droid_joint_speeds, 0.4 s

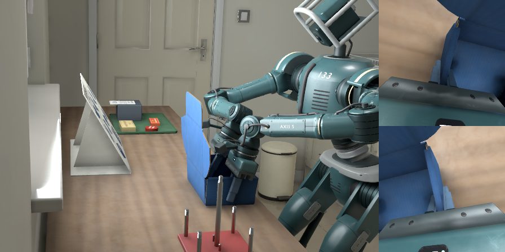R joints 70 13 -83 100 -136 96 -91, 479 2 827, 44 -6 -89, -13 -99 0, 9. L joints 89 50 -100 105 74 -69 52, 503 211 828, 27 -4 -96, -12 -99 1, 9. Torso joints 320. Base. Camera 1116 1450 1376, -35 -90 -25, -94 35 4

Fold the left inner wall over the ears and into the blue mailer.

[0.00, 0.00, 0.01, 0.00, 0.01, 0.00, 0.00, 0.92, -0.05, 0.07, -0.02, 0.15, -0.33, 0.14, 0.20, 0.92, 0.000, 0.000, 0.000, 0.000]
